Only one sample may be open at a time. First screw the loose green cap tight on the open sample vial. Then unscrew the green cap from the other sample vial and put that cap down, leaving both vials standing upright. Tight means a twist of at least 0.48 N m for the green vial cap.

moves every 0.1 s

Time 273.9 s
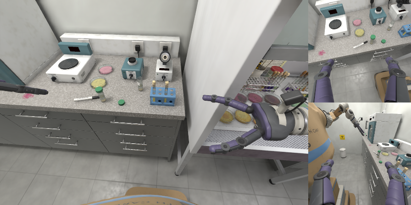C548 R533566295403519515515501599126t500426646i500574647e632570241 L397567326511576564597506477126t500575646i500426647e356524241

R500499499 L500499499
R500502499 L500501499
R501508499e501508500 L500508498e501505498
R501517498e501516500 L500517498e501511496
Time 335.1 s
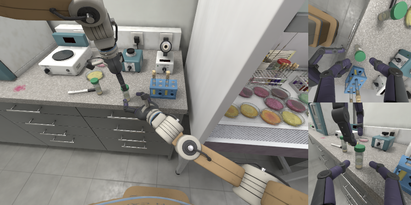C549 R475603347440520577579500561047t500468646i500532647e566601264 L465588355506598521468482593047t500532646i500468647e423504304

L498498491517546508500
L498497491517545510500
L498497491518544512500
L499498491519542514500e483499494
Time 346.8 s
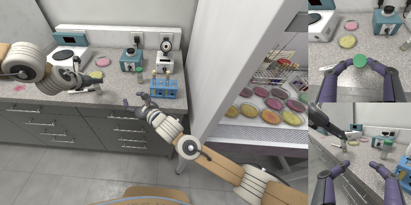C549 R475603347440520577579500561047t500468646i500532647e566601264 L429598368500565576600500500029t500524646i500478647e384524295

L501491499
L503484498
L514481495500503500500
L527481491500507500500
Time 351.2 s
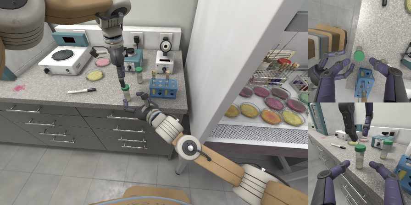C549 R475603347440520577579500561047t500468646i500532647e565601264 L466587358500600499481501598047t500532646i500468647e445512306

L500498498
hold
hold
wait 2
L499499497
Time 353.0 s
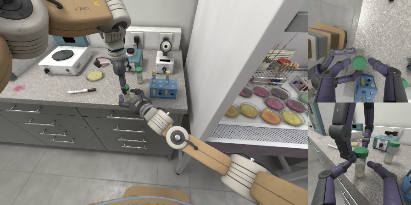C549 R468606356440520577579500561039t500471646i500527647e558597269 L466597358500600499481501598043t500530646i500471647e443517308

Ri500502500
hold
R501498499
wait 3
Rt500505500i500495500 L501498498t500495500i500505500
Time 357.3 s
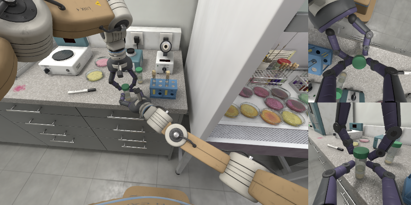C549 R468606357440520577579500562026t500481645i500523647e557596270 L467597358500600500405500469031t500523646i500475647e444519308

Rt500501500 L500499497501454500500
L500499496501454500500t500498499e499500500
R501497499i500498499 L500499497500454499500i500504499e501500500
L500498497500454499500t500498499e502500500
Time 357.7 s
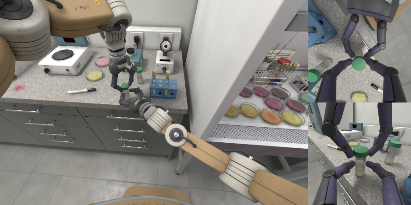C549 R468606357440521577579500562025t500481645i500523647e557596270 L467597358500600501445500416031t500523645i500475647e443518308

Ri500499500 L500499497500454500500t500498499i500505499e503502500
L500499497500454500500
Rt500502500 L500499497501456500500i500505499
L500499497501462500500i500506499e504507501
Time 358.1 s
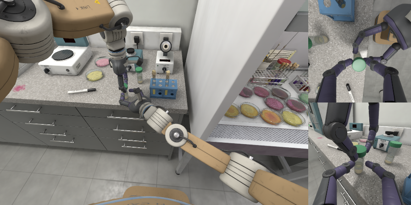C549 R468606357440521577579500562024t500481645i500522647e557596270 L467597358500600501509501400030t500522645i500475646e443519308

L500499497500470500500t500504500i500500499
Rt500503499 L500500497500482500500t500506500
L500500496i500498500
Li500499500
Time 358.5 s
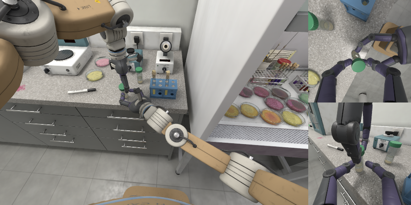C549 R468606357440521577579500562024t500482645i500522647e557596270 L467597358499600501537501407036t500527645i500474646e444520308

R500498499 L500499497500502500500i500499500e502498499
L500499497500512500500
L500499497499525500500
L499499497499537500500i500501500
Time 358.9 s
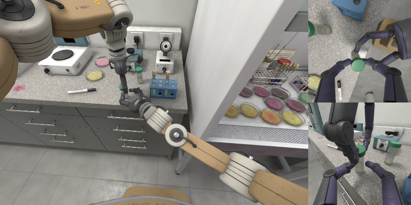C549 R468605357440520577579500562023t500483645i500522647e557596270 L467597358499600501519501402039t500527645i500472646e444519308

L500498498500545500500
L500498497500549500500
Rt500499500 L500498497500550500500
L500498498500550500500i500500501e501498499
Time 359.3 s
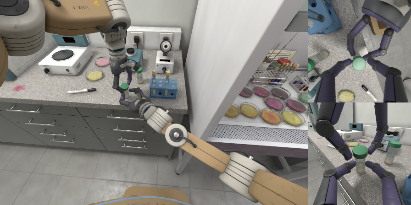C549 R468605357440520577579500562022t500483645i500522647e557596270 L467597358500600501452500412038t500527645i500473646e442515307

Rt500497501 L500498498500550500500t500501501i500499501
Ri500499500 L500498498500550500500e503501500
Rt500498501 L500498498500551500500t500501501i500499500e504504501
Rt500498501 L500499498500550500500
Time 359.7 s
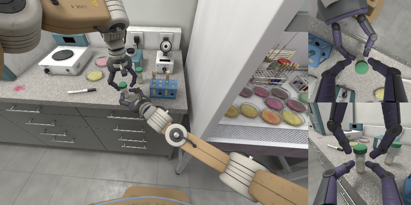C549 R468606357440520577579500562024t500480646i500521647e557596270 L467597358500600500406501467040t500529646i500472647e442514307

L500499498500550501500t500501500e505504500
L500498497500550501500e504506501
L500499497500550500500
L500498498500551500500e505502500
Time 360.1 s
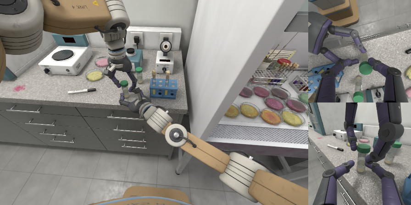C549 R468606357440520577579500562025t500479646i500521647e557596270 L467597358501600500408500539041t500529646i500471647e442514307

L500498498500550501500
L501499498500550501500e506505500
L500498497500547500500
L500499497500531500500e504505501
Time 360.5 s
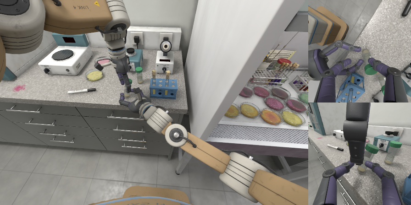C549 R468606357440520577579500562025t500479646i500521647e557596270 L467596358500600500456500590041t500530646i500471647e442514307

hold
L500499498
L500498498500500500500
hold
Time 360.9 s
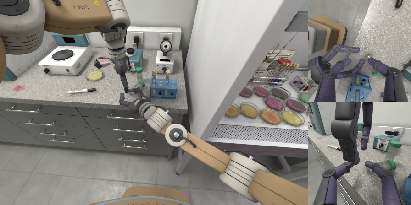C549 R468606357440520577579500562025t500479646i500521647e557596270 L467596358500600500465500594041t500530646i500471647e443515307

hold
hold
hold
hold
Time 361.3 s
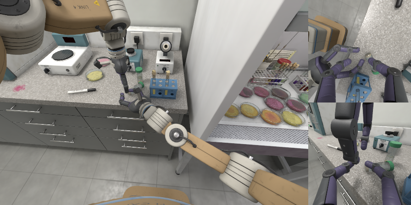C549 R468606357440520577579500562025t500479646i500521647e557596270 L467596358500600500465500594041t500530646i500471647e443515307

L501499498
hold
hold
hold
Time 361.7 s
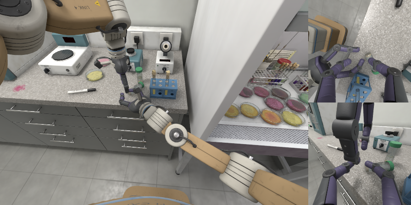C549 R468606357440520577579500562025t500479646i500521647e557596270 L467596358500600500465500594041t500530646i500471647e443515307

L500498498500520500500
L500498498500539500500e504502500
L500498497500541501500
L500499497500533501500t500496500i500505500e504503500
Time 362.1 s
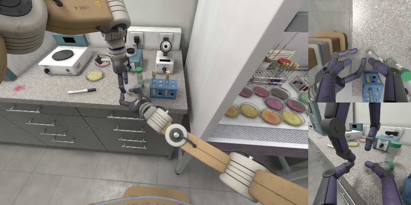C549 R468606357440520577579500562025t500479646i500521647e557596270 L467596358500600499506501600041t500530646i500471647e444514307

L500498498500520500500
L500499498t500496500i500505500
Lt500496500i500505500
Lt500496500i500505500
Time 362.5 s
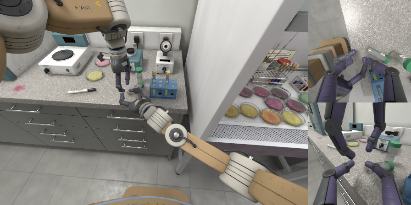C549 R468606357440520577579500562025t500479646i500521647e557596270 L467596358500600499523501597031t500525646i500477647e444514307

Lt500496500i500505500
Lt500496500i500505500
Lt500496500i500505500
Lt500496500i500505500
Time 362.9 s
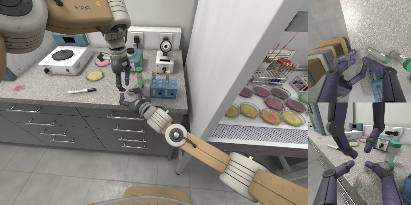C549 R468606357440520577579500562025t500479646i500521647e557596270 L467596358500600499523501597020t500519646i500483647e444514307

Lt500496500i500505500
Lt500496500i500505500
Lt500496500i500505500
Lt500496500i500505500
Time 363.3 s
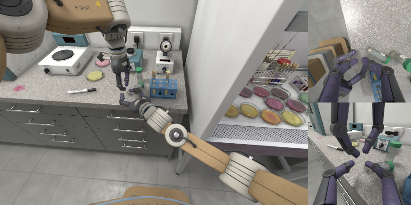C549 R468606357440520577579500562025t500479646i500521647e557596270 L467596358500600499523501597009t500514646i500489647e444514307

Lt500496500i500505500
Lt500496500i500505500
Lt500496500i500504500
L500499497500498500500t500496500i500503500
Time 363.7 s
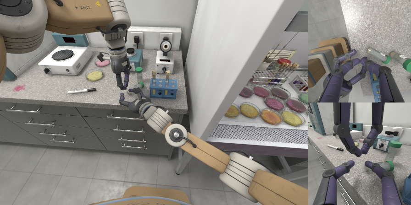C549 R468606357440520577579500562025t500479646i500521647e557596270 L467596358500600499523501597000t500509646i500494647e444514307

L500499497500488500500t500496501
L500498498501475500500t500499499i500504498
L500498498501463500500t500497498i500507497
L500498497500455500500t500496498
